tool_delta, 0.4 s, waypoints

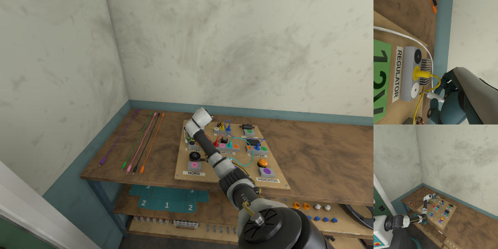R 133 500 712, 59 67 45, -58 -4 81, 2, tips 19 34 106, 19 57 107, 6 45 63, -10 43 56, -22 42 51. Base. Head -41 34. Camera 561, 2 60 80, 100 -4 0

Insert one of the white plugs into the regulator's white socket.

R505499505500500500498t501506497i501495497m500500500r500500500l501499501 B500500500
